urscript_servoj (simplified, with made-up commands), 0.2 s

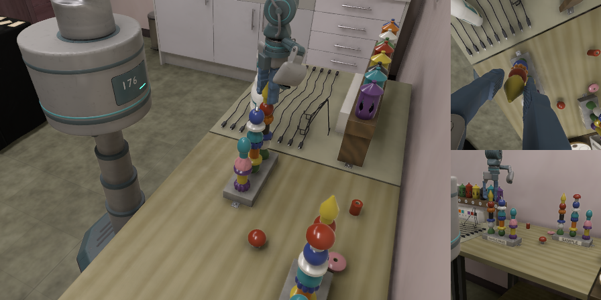R joints -12 47 104 0 30 140, 564 110 251, -1 0 -100, 78 -62 0, 41. Torso joints 412. Base. Camera 829 -688 731, -36 69 -62, 89 46 0
servoj([-0.2039, 0.8167, 1.8076, -0.0016, 0.5191, 2.4455])
rq_move(140)
set_torso([0.412])
set_base([0.000, 0.000, 0.0000])

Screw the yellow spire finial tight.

servoj([-0.2172, 0.8215, 1.7946, 0.0009, 0.5197, 1.9835])
set_base([0.000, 0.000, 0.0002])
